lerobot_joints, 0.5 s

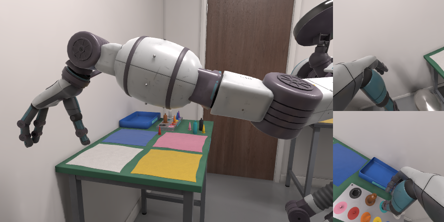R joints 98 48 -50 88 52 -78 33, 898 -351 133, 0 0 -100, 100 -7 0, 28, tips 22 34 154, 30 82 154, 6 82 155. L joints 118 51 -65 52 -113 70 -170, 954 610 216, 0 0 -100, -98 -20 0, 119, tips 21 13 152, 30 -130 154, 6 -130 154. Torso joints 372. Base. Camera 535 1078 413, 25 -95 -21, -97 -25 0
{"right_j1.pos": 97.7, "right_j2.pos": 48.3, "right_j3.pos": -50.4, "right_j4.pos": 87.6, "right_j5.pos": 52.2, "right_j6.pos": -78.5, "right_j7.pos": 33.1, "right_grip.pos": 24, "right_thumb_x.pos": 21.8, "right_thumb_y.pos": 33.6, "right_thumb_z.pos": 153.6, "right_index_x.pos": 30.4, "right_index_y.pos": 81.7, "right_index_z.pos": 154.4, "right_middle_x.pos": 5.9, "right_middle_y.pos": 82.3, "right_middle_z.pos": 154.9, "left_j1.pos": 117.7, "left_j2.pos": 50.9, "left_j3.pos": -64.5, "left_j4.pos": 52.4, "left_j5.pos": -112.7, "left_j6.pos": 69.7, "left_j7.pos": -169.7, "left_grip.pos": 100, "left_thumb_x.pos": 21.4, "left_thumb_y.pos": 13.5, "left_thumb_z.pos": 151.9, "left_index_x.pos": 29.9, "left_index_y.pos": -129.6, "left_index_z.pos": 153.6, "left_middle_x.pos": 5.8, "left_middle_y.pos": -130.1, "left_middle_z.pos": 154.5, "t1.pos": 371.7, "forward.pos": 0.0, "left.pos": 0.0, "turn_left.pos": 0.0}

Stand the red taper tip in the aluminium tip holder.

{"right_j1.pos": 98.2, "right_j2.pos": 43.3, "right_j3.pos": -51.3, "right_j4.pos": 89.8, "right_j5.pos": 53.6, "right_j6.pos": -79.2, "right_j7.pos": 29.9, "right_grip.pos": 23, "right_thumb_x.pos": 22.0, "right_thumb_y.pos": 33.5, "right_thumb_z.pos": 153.6, "right_index_x.pos": 30.4, "right_index_y.pos": 81.7, "right_index_z.pos": 154.4, "right_middle_x.pos": 5.9, "right_middle_y.pos": 82.0, "right_middle_z.pos": 154.9, "left_j1.pos": 117.7, "left_j2.pos": 50.9, "left_j3.pos": -64.5, "left_j4.pos": 52.4, "left_j5.pos": -112.7, "left_j6.pos": 69.7, "left_j7.pos": -169.6, "left_grip.pos": 100, "left_thumb_x.pos": 21.4, "left_thumb_y.pos": 13.5, "left_thumb_z.pos": 151.9, "left_index_x.pos": 29.9, "left_index_y.pos": -129.6, "left_index_z.pos": 153.6, "left_middle_x.pos": 5.8, "left_middle_y.pos": -130.1, "left_middle_z.pos": 154.5, "t1.pos": 371.7, "forward.pos": -0.1, "left.pos": -0.1, "turn_left.pos": 0.0}
